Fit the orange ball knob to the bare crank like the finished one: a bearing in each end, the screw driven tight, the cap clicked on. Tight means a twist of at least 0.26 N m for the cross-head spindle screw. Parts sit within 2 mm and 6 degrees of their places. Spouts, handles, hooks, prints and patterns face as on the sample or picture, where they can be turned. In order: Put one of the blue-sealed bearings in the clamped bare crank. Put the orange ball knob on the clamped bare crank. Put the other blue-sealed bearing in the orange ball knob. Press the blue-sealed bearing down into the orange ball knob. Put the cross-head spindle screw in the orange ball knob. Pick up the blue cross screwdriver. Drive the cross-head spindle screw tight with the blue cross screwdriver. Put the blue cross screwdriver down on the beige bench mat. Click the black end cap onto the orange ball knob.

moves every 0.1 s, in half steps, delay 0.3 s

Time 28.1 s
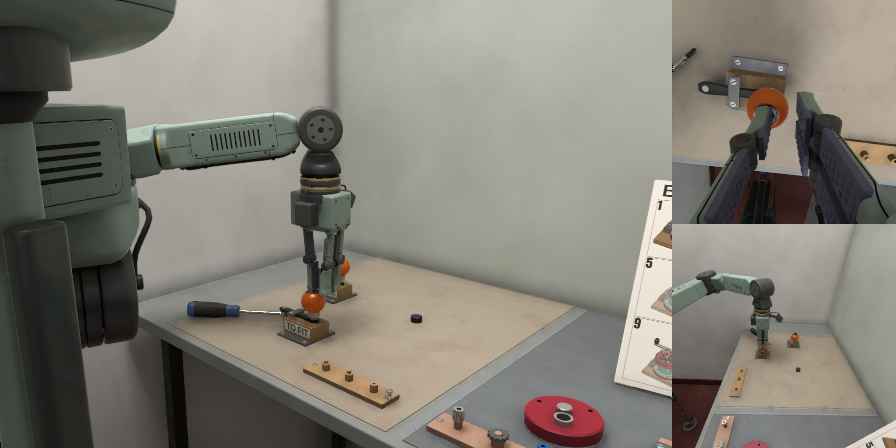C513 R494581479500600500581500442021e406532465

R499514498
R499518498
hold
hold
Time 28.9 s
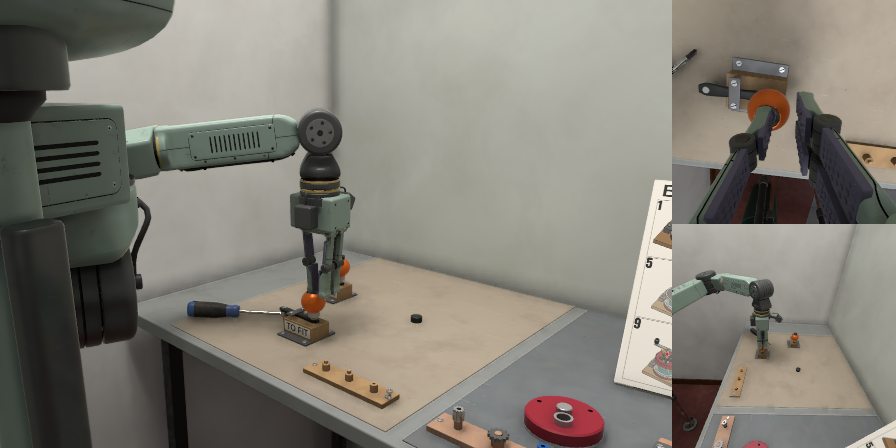C513 R494582479500600501581501442021e406532465

R502530496
R502532496
Re498522504
hold
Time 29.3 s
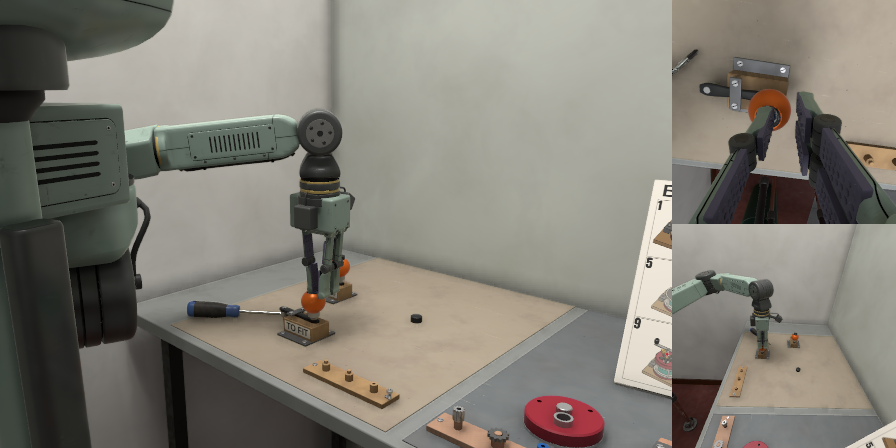C513 R494582479500600502581501442021e406532465

hold
hold
hold
hold
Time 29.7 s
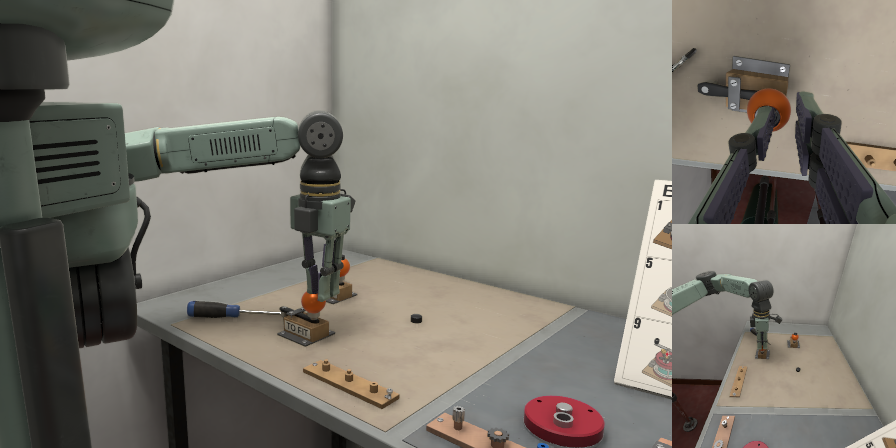C513 R494583478499600502581502442021e406533465

R502510499
R502496499
R502486499
R502478499
R507476488500504500500
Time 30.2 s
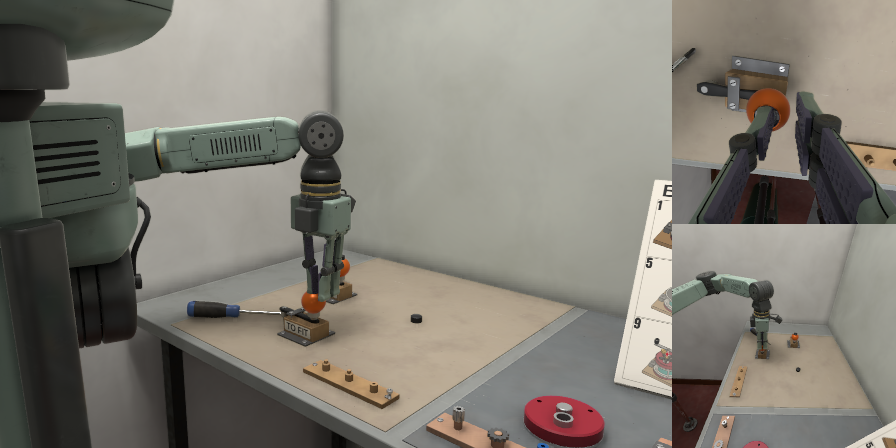C513 R494583478499600501581501442021e406533465

R514478474500510500497
R525484450500518500497
R534494431500524500500
R545510411500532500500
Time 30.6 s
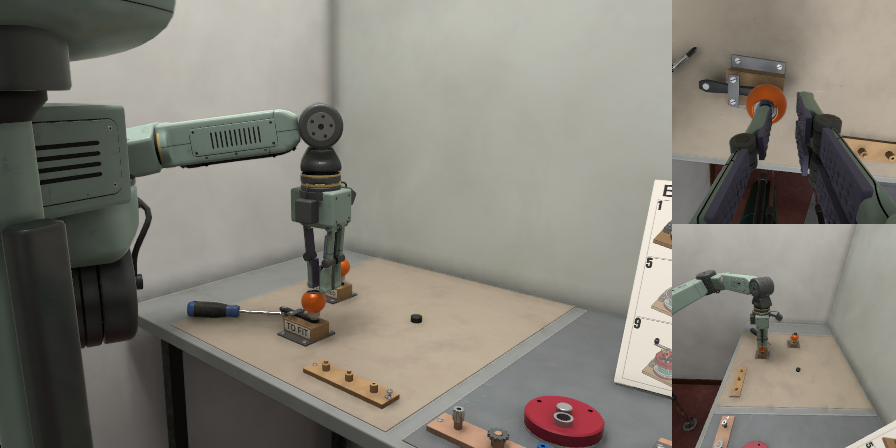C513 R495579478500600500581500441021e406531465

R552524397500538500500e555512519
R555530390500540500500
R554532391497538499500
R551534395497536499500
